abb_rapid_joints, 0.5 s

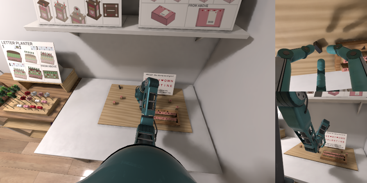R joints 5 30 94 31 -104 135, 537 10 74, -9 -5 -99, -58 -81 9, 31, tips 0 -25 153, 20 11 152, -20 12 152. Torso joints 613. Base. Camera 105 6 724, 64 6 -76, 9 -100 0
MoveAbsJ [4.5,30.4,94.0,31.2,-104.1,135.4], vmax, fine, tool0;
g_MoveTo 30.9;
Set_thumb [0.0,-25.1,152.6];
Set_index [19.6,11.3,152.4];
Set_middle [-20.5,11.8,152.4];
Set_torso [612.8];
Set_base [0.0,0.0,0.0];

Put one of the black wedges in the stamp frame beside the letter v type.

MoveAbsJ [-6.2,45.0,64.1,5.0,-102.7,155.2], vmax, fine, tool0;
g_MoveTo 19.0;
Set_thumb [0.0,-17.3,150.4];
Set_index [13.0,7.4,149.7];
Set_middle [-13.7,7.5,149.8];
